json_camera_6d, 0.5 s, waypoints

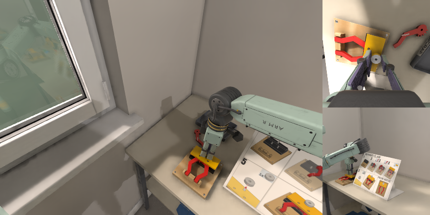R 183 170 580, 0 77 64, 44 -57 69, 25. Base. Camera 571, 0 -77 -64
{"arm": {"position": [0.183, 0.170, 0.580], "rotation": [-0.896, -0.282, 0.343, 0.444, -0.573, 0.689], "gripper": 0.025}, "base": [0.000, 0.000, 0.000]}

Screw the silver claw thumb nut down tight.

{"arm": {"position": [0.184, 0.171, 0.580], "rotation": [-0.990, -0.089, 0.108, 0.139, -0.633, 0.761], "gripper": 0.035}, "base": [0.000, 0.000, 0.000]}
